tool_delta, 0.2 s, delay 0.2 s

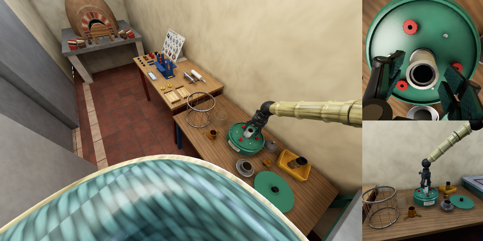R 516 750 486, 0 100 0, 85 0 -53, 66. Base. Camera 1621, 0 80 61, 100 0 0

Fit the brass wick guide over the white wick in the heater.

R488472448500500506503 B500500500
